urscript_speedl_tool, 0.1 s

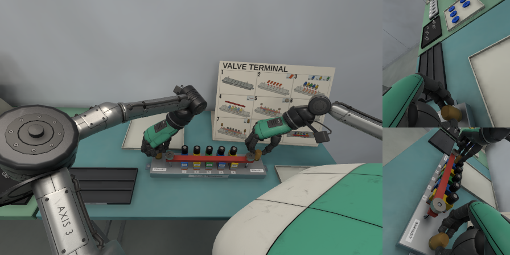R 247 467 395, 0 100 -1, -99 0 12, 19, tips 14 30 125, 24 64 126, 6 64 125, -10 40 65, -21 39 59. L -89 472 390, 0 100 -1, 97 0 26, 20, tips 16 -29 125, 24 -64 125, 6 -65 126, -10 -40 66, -21 -39 59. Base. Camera 535, 3 68 73, 100 -4 0

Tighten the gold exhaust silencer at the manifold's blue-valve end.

speedl(in_tool([0.003, 0.000, 0.005, 0.03, 0.03, 1.64]), a=5) # right
rq_move(248) # right
set_thumb([0.003, -0.034, 0.006]) # right
set_index([-0.003, 0.015, 0.007]) # right
set_middle([0.000, 0.000, 0.000]) # right
set_ring([0.000, 0.000, 0.000]) # right
set_little([0.000, 0.000, 0.000]) # right
speedl(in_tool([-0.002, 0.000, 0.006, 0.06, -0.01, 1.67]), a=5) # left
rq_move(248) # left
set_thumb([0.002, -0.065, -0.029]) # left
set_index([-0.011, 0.039, -0.011]) # left
set_middle([0.000, 0.033, -0.020]) # left
set_ring([0.000, 0.000, -0.010]) # left
set_little([0.000, 0.000, 0.000]) # left
set_base([0.000, -0.001, -0.01])
